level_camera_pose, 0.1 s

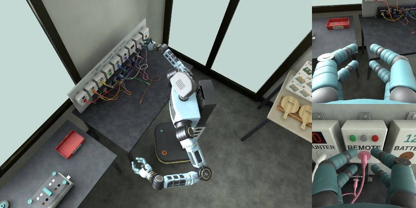R -79 1518 1392, -81 29 51, 53 0 85, 23, tips 19 -19 131, 19 20 131, -19 22 131, -19 -21 131. L -93 1477 307, -65 42 63, 69 0 72, 21, tips 19 19 131, 19 -19 131, -19 -19 131, -19 19 131. Base. Camera 1731, 2 89 45, 100 -3 0
R480880598419529551553500585023t500500500i500500500m500500500r500500500 L477869327435542563569500572021t500500500i500500500m500500500r500500500 B500500500

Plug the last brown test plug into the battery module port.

R486876590417529548550500586022m500498500r500501500 L477869327435542563569500572022
